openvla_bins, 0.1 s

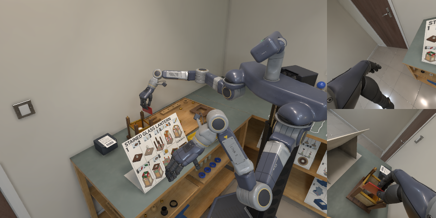R -113 -12 1467, 1 89 46, -75 31 -58, 0, tips 15 41 124, 24 53 126, 6 55 125, -11 42 56, -22 41 51. L 75 231 801, 5 87 49, 96 -17 20, 96, tips 15 12 123, 21 -106 124, 4 -106 125, -13 -107 122, -28 -104 102. Base. Camera 963, -4 -87 -49

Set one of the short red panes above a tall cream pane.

126 129 129 128 132 131 0 128 128 128 128 128 128 128 128 128 128 128 128 128 128 128 128 128 128 128 128 128 255 128 128 128 128 128 128 128 128 128 128 128 128 128 128 128 128 128 128
